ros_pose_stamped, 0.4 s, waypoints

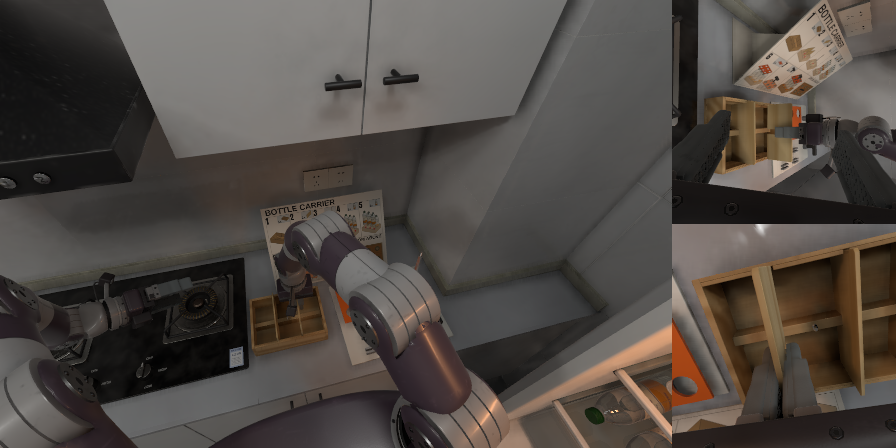R 483 -29 915, 1 0 -100, 6 100 0, 7. L 503 250 1081, 42 -80 -43, -20 -54 82, 94. Base. Head -16 47. Camera 21 -19 1747, 66 -18 -73, -27 -96 0
right_pose: {position: {x: 0.4826, y: -0.0294, z: 0.9150}, orientation: {x: 0.030, y: 1.000, z: 0.002, w: 0.005}}
right_gripper: {position: 0.0073}
left_pose: {position: {x: 0.5026, y: 0.2496, z: 1.0807}, orientation: {x: 0.846, y: 0.016, z: 0.237, w: 0.478}}
left_gripper: {position: 0.0940}
base: {forward: 0.0000, left: 0.0000, turn_left: 0.000}
head: {pan: -0.271, tilt: 0.814}

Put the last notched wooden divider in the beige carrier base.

right_pose: {position: {x: 0.4838, y: -0.0279, z: 0.9122}, orientation: {x: 0.018, y: 1.000, z: 0.001, w: 0.004}}
right_gripper: {position: 0.0001}
left_pose: {position: {x: 0.5023, y: 0.2497, z: 1.0808}, orientation: {x: 0.845, y: 0.016, z: 0.238, w: 0.478}}
base: {forward: 0.0001, left: 0.0002, turn_left: 0.000}
